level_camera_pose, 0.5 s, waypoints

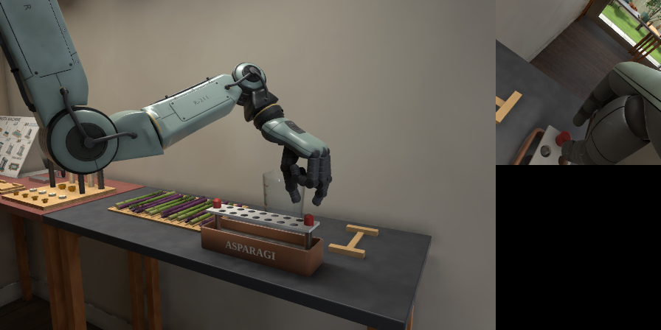R 118 198 712, 3 100 -1, 85 -4 -53, 12, tips 20 35 149, 20 79 150, 8 52 89, -13 48 79. Base. Camera 354, 0 18 98, 100 0 0
R529550428503600499585496447012t500500500i500500500m500500500r500500500 B500500500

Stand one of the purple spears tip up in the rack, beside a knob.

R514547448502600498585497447005t500503500i501495500m500500501r500500501
